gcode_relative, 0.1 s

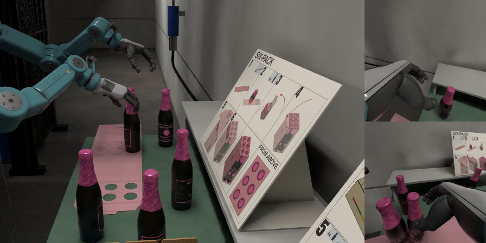R 599 62 182, 35 53 -77, 83 -55 0, 55, tips 15 12 124, 21 82 126, 4 82 125. L 667 198 288, 41 -50 -76, -77 -64 0, 55, tips 15 -12 124, 21 -82 126, 4 -82 125. Base. Camera 646 -1143 540, 11 94 -33, 99 -12 2

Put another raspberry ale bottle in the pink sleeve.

T1 G91 G1 X-7.5 Y-15.3 Z14.0 A0.0 B-0.1 C-1.0 S56.0
T2 G91 G1 X10.7 Y-4.0 Z-5.6 A-0.5 B-0.4 C-3.5 S55.5
